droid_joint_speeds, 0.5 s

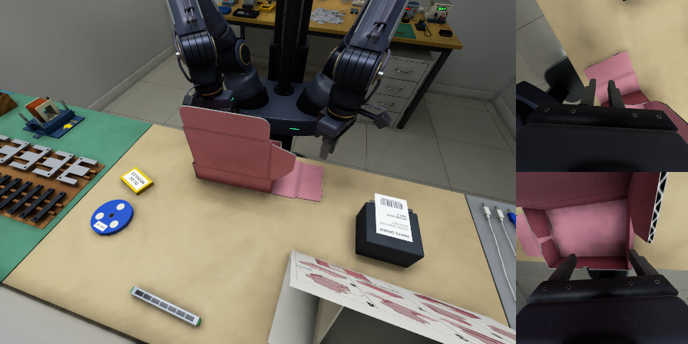R joints 16 16 30 113 -23 54 32, 403 -162 112, 7 17 -98, -11 -98 -17, 98. L joints -27 25 -13 99 -15 62 78, 445 137 123, 0 0 -100, 82 -57 0, 22. Torso joints 430. Base. Camera 906 7 554, -64 -8 -76, -14 99 2

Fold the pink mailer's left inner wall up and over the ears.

[-0.14, 0.13, 0.04, -0.04, -0.23, 0.14, 0.30, 0.11, 0.08, 0.14, -0.17, 0.03, 0.06, -0.24, 0.40, 0.80, 0.000, 0.000, 0.000, 0.000]
